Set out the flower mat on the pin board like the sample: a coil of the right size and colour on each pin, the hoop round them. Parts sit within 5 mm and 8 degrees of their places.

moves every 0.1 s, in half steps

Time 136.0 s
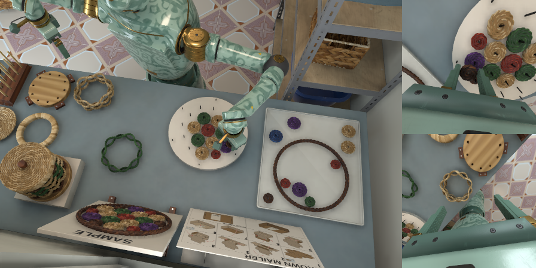C566 R365719435500600500431500573110e319689486 L524769356501600499445501584038e568723412

L383500502502522500500
L383500502500522500500
L387500502500520502500
L401504502500518502500
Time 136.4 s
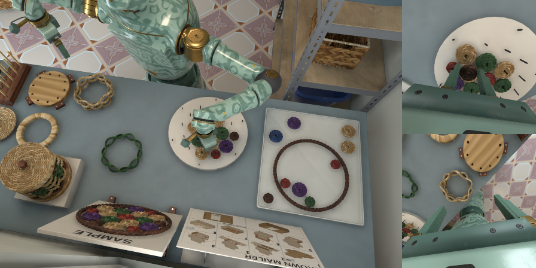C566 R365719435500600500431500573110e319689486 L499769356501600500459500591038e559723395

L415510502500514502500
L443516502500508502500
L467518501
L486514500
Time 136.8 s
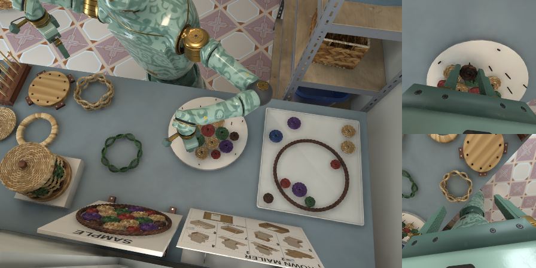C566 R365719435500600500431500573110e319689486 L486772356500600500465500594038e551724386

hold
hold
hold
L500498500
L498500500
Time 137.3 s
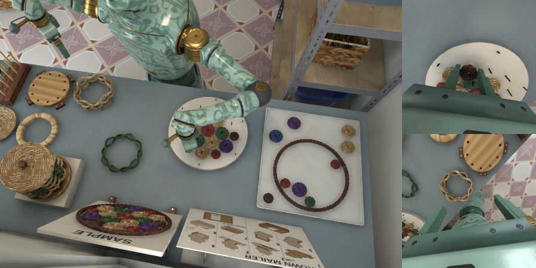C566 R365719435500600500431500573110e319689486 L485773356500600500465500594038e551724386

L496502499
L498506500
L500510500
L502512502
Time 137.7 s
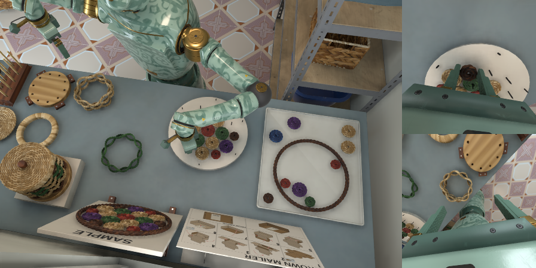C566 R365719435500600500431500573110e319689486 L485775355500600500465500594038e550725385

L502512502
L500510500
L500510500
L500510502
